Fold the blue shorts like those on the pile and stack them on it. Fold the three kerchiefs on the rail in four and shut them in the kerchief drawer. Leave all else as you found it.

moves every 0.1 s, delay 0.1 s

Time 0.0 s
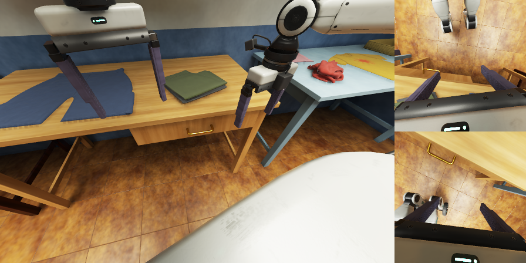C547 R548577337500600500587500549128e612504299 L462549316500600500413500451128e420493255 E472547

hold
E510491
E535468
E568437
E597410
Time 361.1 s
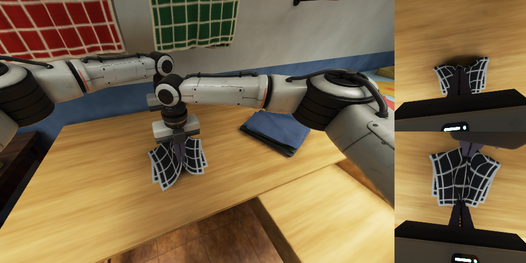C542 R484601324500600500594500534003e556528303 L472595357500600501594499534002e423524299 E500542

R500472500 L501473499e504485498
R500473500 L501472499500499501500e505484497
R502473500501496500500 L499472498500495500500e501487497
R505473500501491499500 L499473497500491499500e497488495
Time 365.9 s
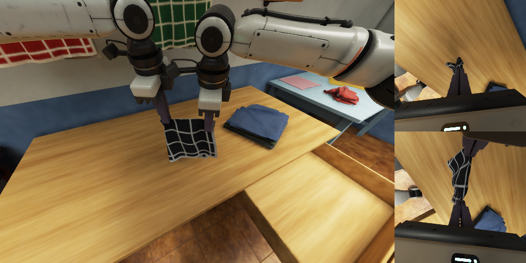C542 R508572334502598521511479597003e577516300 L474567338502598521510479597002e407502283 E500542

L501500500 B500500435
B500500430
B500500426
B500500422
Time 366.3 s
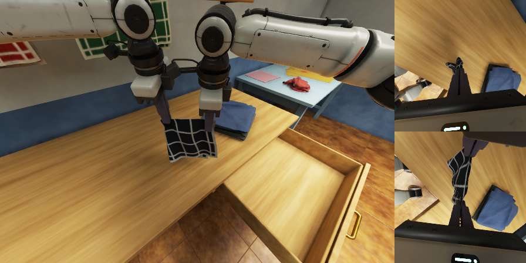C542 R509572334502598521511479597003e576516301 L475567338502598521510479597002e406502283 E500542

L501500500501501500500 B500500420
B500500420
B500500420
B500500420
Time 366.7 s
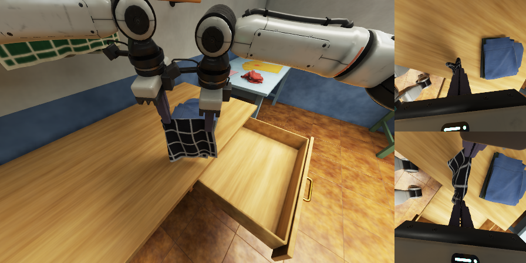C542 R509572334502598521510479597003e576516301 L475567338502598522511478597002e406502283 E500542

B500500422
B500500426
B500500430
B500500435
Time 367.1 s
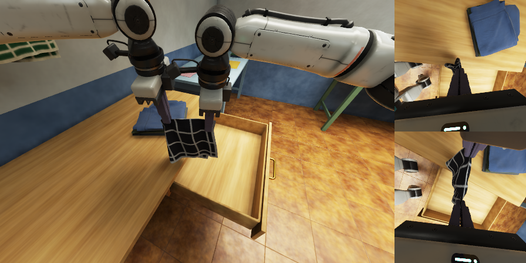C542 R509572334502598521510479597003e576516301 L475567338502598521511478597002e406502283 E500542

B500500440
L499499500 B500500447
B500500455
B500500463
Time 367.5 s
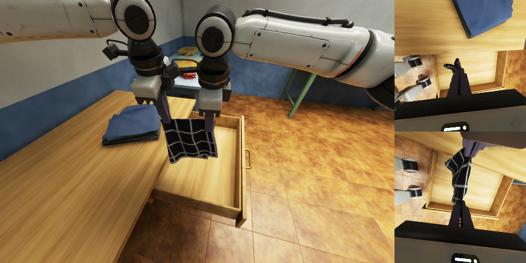C542 R509572334502598521510479597003e577516300 L475567338502598522511478597002e407502284 E500542

L499500500 B500500471
R499500500 B500500480
B500500489
L499500499500499500500
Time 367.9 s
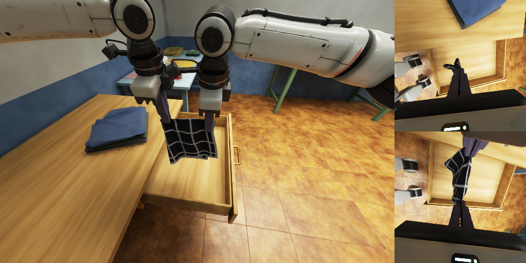C542 R508572334502598521510479597003e578516299 L474566338502598522511478597002e408502285 E500542

R499500500
L499500500
hold
hold
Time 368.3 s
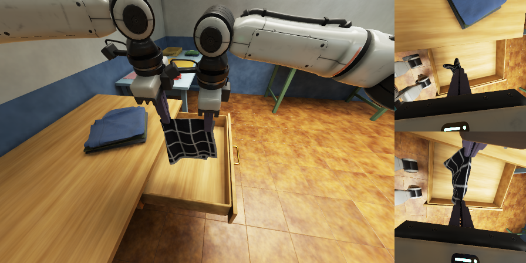C542 R508572334502598521510479597003e578516299 L474567338502598522510478597002e408502285 E500542

hold
hold
hold
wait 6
R502501506501500500500 L502501506501500500500
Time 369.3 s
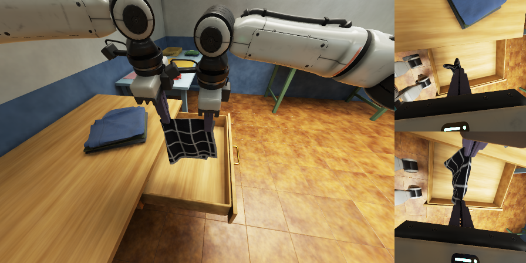C542 R508572334502598521510479597003e578516299 L474567338502598522510478597002e408502285 E500542

R505503513502501500500 L505503514502501500500
R509506520504501499500 L509506522503501499500
R511508526505501499500 L511508528505501499500
R511509528505501499500 L511509530506501499500
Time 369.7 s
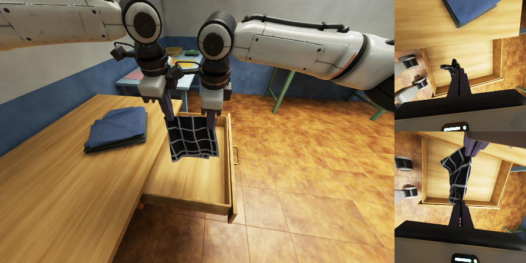C542 R511574341503597525511475596003e579517299 L477568345503597525511475596002e411504287 E500542

R511509529505501499500 L511510531506501499500e515506509
R510510529506501500500 L511510530505502499500e515506508
R510511528506502500500 L510511530505502499500
R510511528506501499500 L510512530506501499500
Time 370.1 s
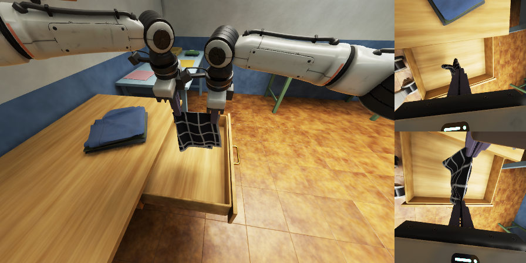C542 R515579354504595532512468594003e580520300 L481573358505595532513468594002e417507292 E500542

R509512529506501499500 L509512529506500500500
R509513529505500499500e497504502 L509513529505500500500
R509513528505500499500 L509513529505500499500
R509514528505500499500 L508514528506500499500
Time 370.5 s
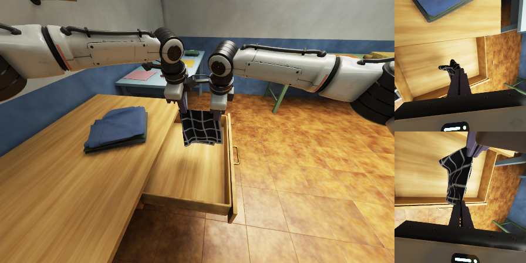C542 R519584366506592539513461591003e579523300 L485579371505592538513461591002e424512296 E500542

R508515528505500500500 L508515528506500499500
R508516528506500500500 L509516527505501499500
R508517527506500499500 L508517527505500499500e517513505
R507519525506500499500 L507519525506500499500
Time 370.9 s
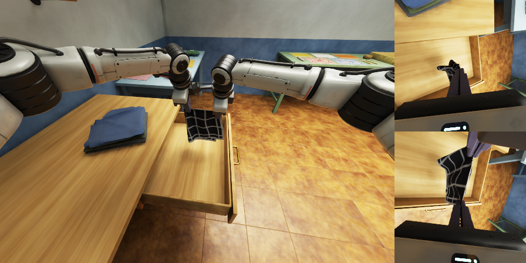C542 R523591379506589545512454588003e578528302 L489585383506589545513455588002e431519299 E500542

R506520524505500499500 L506520524506500499500
R505523522505500500500 L506523522505500499500
R504525519504500500500 L505525519504500499500
R504527515503500500500 L504527516503500500500
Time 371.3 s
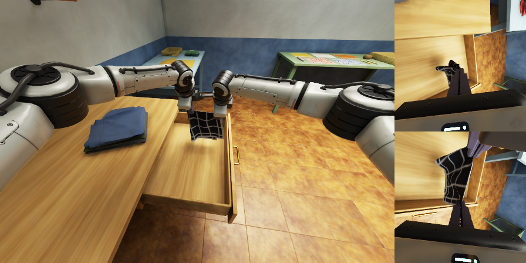C542 R525601389507586551512448585003e575534303 L491595394507586551512448585002e438527301 E500542

R503527513 L503527513502500500500
R502523510502500500500 L502523510502500500500
R501516507 L501516507
R500508502 L501508503
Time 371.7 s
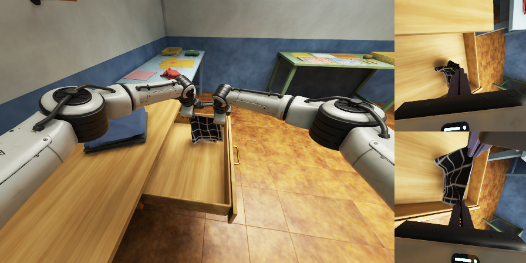C542 R526612394507584553512446583003e572541303 L492606399507584553512446583002e444536302 E500542

hold
R501500500
hold
hold
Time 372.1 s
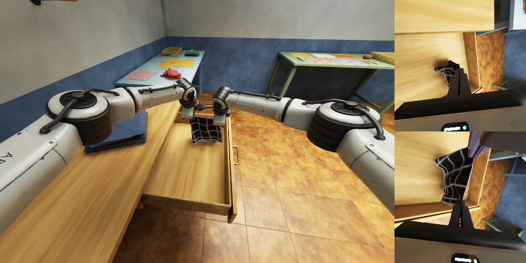C542 R526613394507584554512446583003e571543303 L493607399508584554512446583002e446538302 E500542

hold
hold
hold
hold
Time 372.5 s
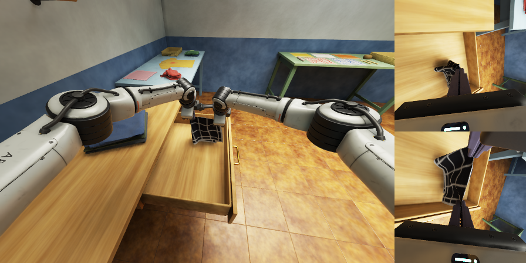C542 R526613394507584554512446583003e571543303 L493607399507584554512446583002e446538302 E500542

hold
hold
hold
R497502501501500499500 L497503501
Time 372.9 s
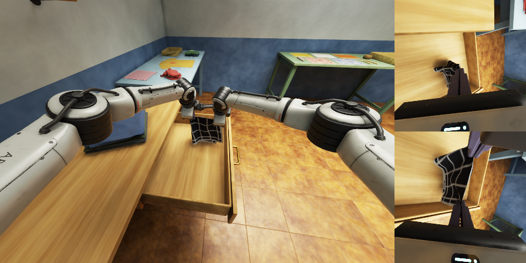C542 R526613394507584554512446583003e571543303 L493607399507584554512446583002e446538302 E500542

R494506502 L494506501
R491510501e488503502 L491509501501500499500
R490512500e489504501 L489512500
R492512497501500500500e495504500 L491513497
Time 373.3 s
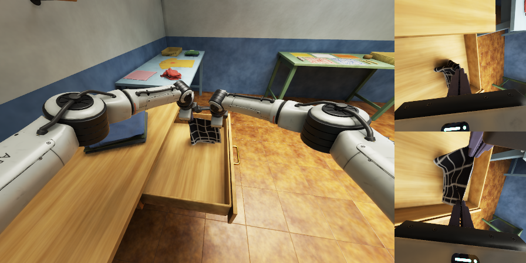C542 R524616395508584554512445583003e568544303 L490610400508584554512445583002e443539302 E500542

R494513493e499502500 L494512493501500500500e490497500
R498510489501500500500e506504500 L498509489
R499507485e513503498 L499507485
R500507484501500500500e512501499 L500507483500500500500
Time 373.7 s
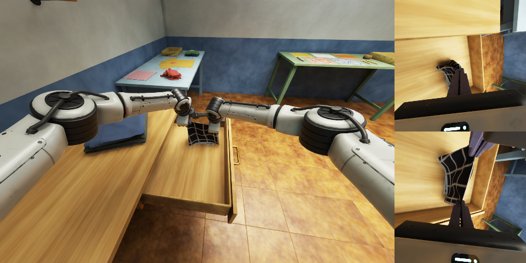C542 R522621391508583555511444582003e568545303 L488615396508583555511444582002e438538302 E500542

R501507485 L500507484501500500500
R500508485 L500508485
R500509485 L500509485
R500509486501500500500 L500509485
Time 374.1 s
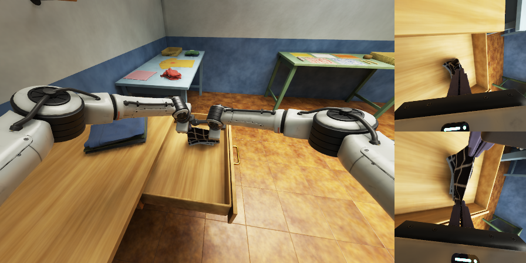C542 R522624384508583556511444582003e573546303 L488618389508582556512443582002e433536302 E500542

R500510487 L500509485
R500511487 L500510486501500500500
R500510487 L499511486
R500510488 L499511486
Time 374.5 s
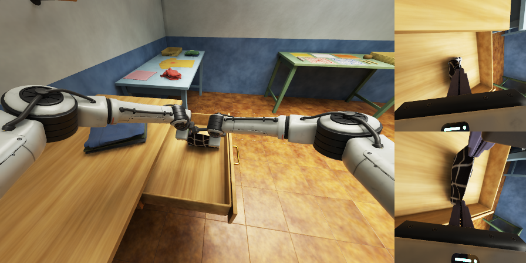C542 R522629378508582557511443581003e576548302 L488623383508582557511442581002e430535301 E500542

R500510488501500500500 L500511486e496500499
R500511488 L500512487501500500500e499500500
R500511489 L499512487
R499511490 L499512487
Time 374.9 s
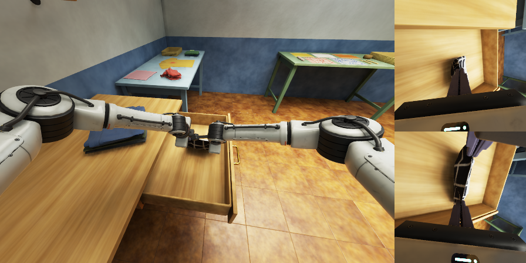C542 R522633373508582557511442581003e578550301 L488627377508581558511442580002e428535301 E500542

R499511490501500499500 L499513487
R500511490e500503499 L499513488
R499511490501500500500e500503499 L499512488501500500500
R499511491 L499512488
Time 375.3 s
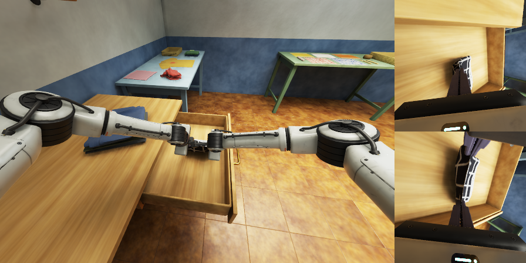C542 R522638369509581558511441580003e578552301 L487633371508581558511441580002e426538301 E500542

R499511490 L499513488501500500500
R500510490501500500500 L499513488501500500500
R500510490 L499513488501500500500
R499509491502500500500 L499512488501500500500
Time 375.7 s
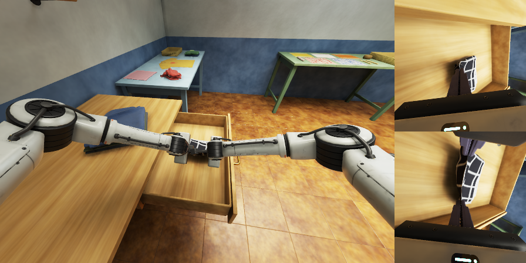C542 R522643364509580559511440579003e578555300 L487639366508580559511440579002e425541301 E500542

R499509490 L499512488501500499500
R499510490 L499513488501500499500
R499509491501500500500 L499512489502500500500
R499507492 L499510490
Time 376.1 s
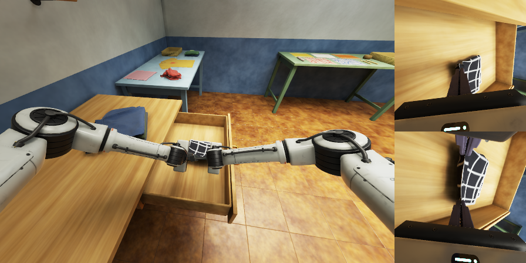C542 R521647360509579560511439578003e579558299 L486644360509579561511439578002e423546300 E500542

R499505494 L499507493
R500503498
hold
hold
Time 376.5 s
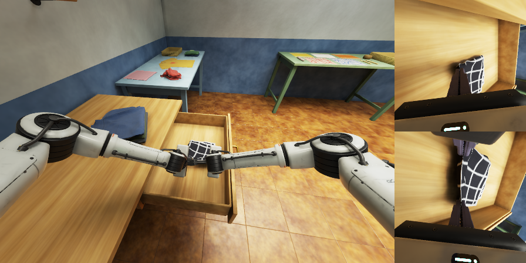C542 R521649358509579561511439578003e579560299 L486647358509579561511438578002e423549299 E500542

hold
R500500499501501499500 L500501499
R500501498 L499503497501500500500
R499503496502500500500 L499505496
R499504495 L499506495502500500500
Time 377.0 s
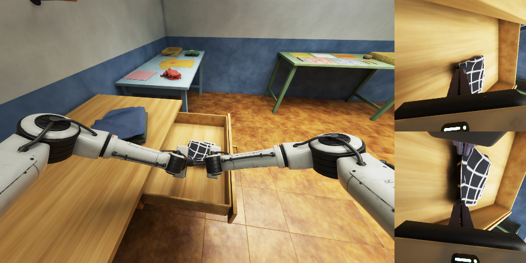C542 R521649358510578562511438577003e578560299 L486648357509578562511438577002e423549299 E500542

R499504495502500500500 L499506494
R499503495 L499506494501500499500
R499503496501500500500 L499505496501500499500
R499502498501500500500 L500504497
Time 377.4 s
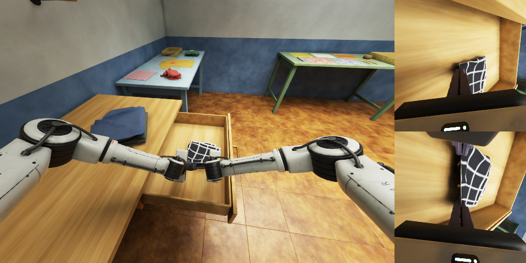C542 R520651355509577563511436576003e578562298 L486650355509577563510436576002e422552299 E500542

R499501499
hold
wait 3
R500499500500500500510 L500499500500500500510
R500498500500500500512 L500499500500500500513
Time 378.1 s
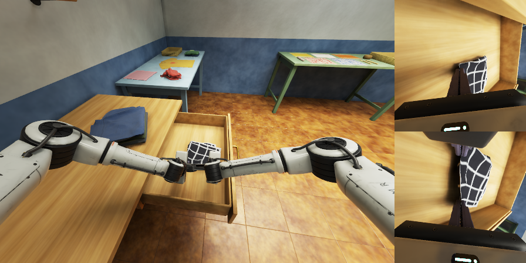C542 R520651355509576564511435576003e578563298 L486651354509577564511436576002e422553298 E500542

L500498500
R501498500500500500519 L500498500501500500520
L500498499
R500498499 L500499499
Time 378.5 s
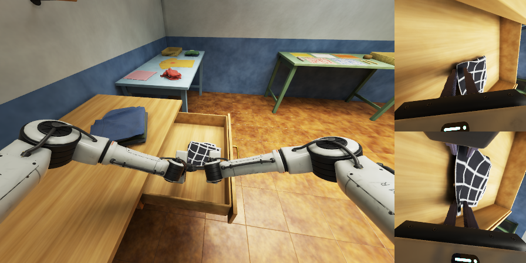C542 R520651355509576564511436576022e578562298 L486650354509576564511435576022e421552298 E500542

hold
hold
hold
R500499497e499496502 L499498497e501495501
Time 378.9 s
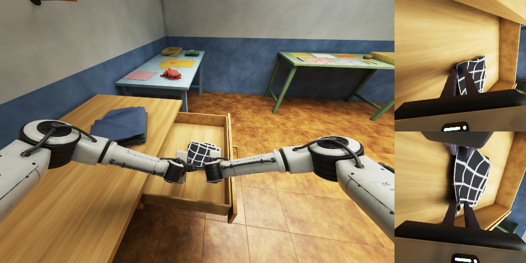C542 R520650355509576564511435576022e578562298 L486650354509576564511435575022e421552298 E500542

R499497494 L499496493
R498493490 L498494489
R498492487501500500500 L498491487
R498490486 L498489487
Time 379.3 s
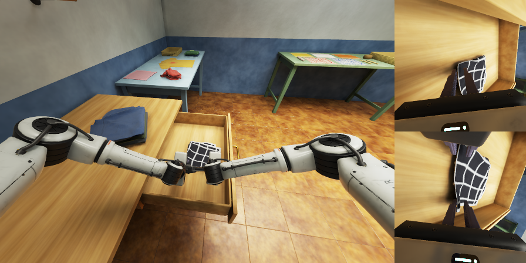C542 R520648351509576564511435575022e579560299 L485647350509576564511435575022e420550298 E500542

R498489487499500500500 L498489487499500501500
R497488488498500500500 L498489488
R497487489498500500500 L499487490498500501500
R498487489497500500500 L499487491497500500500
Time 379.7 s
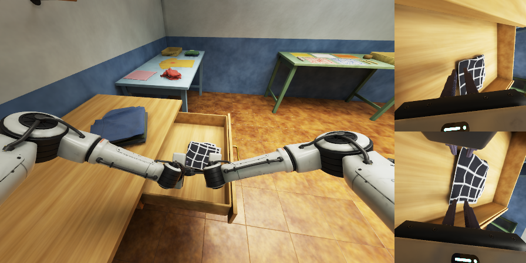C542 R519643345509577563511436576022e580558299 L484642345509577563511436576022e418547298 E500542

R499486490497500500500 L499486493497500500500
R500486491497500500500 L498486495497500501500
R500485492497500501500 L498485498497500501500
R500485492496500501500 L498485498496500500500e496483500
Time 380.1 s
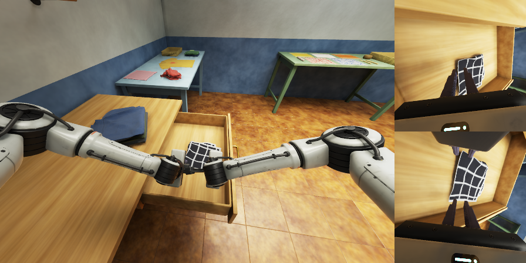C542 R519637341509580560511439579022e582555299 L484636342508580560512440579022e416542298 E500542

R501485492495500500500e503493500 L497485499495500500500e497481499
R502485493495500500500e505486501 L497485499495500501500
R502485494496500501500 L498485498496500501500
R501483495496500501500 L497484498496500501500
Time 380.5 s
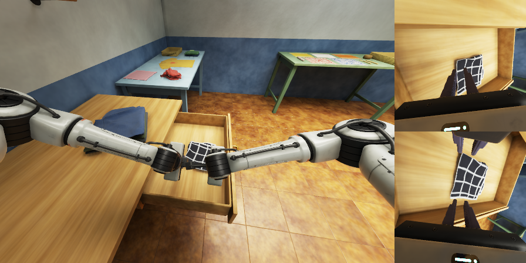C542 R519630338508583555511445583022e585550299 L483629342508584554512445583022e414534297 E500542

R501484494495500501500 L497484499495500501500
R502484495495500501500 L497484499496500501500
R502484496496500500500 L497485499496500501500
R502487498497501500500 L498488499497500500500
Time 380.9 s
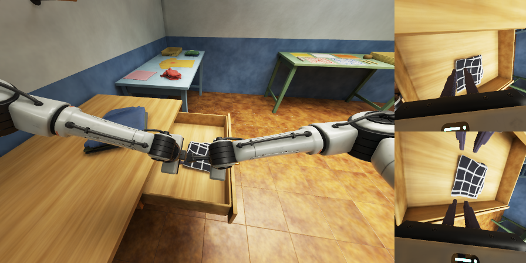C542 R520623336507587549512451586022e588545299 L481622341507587549513451586022e412528296 E500542

R502491499498500500500 L499491500498500500500
R501496499499500500500 L499496499
hold
hold
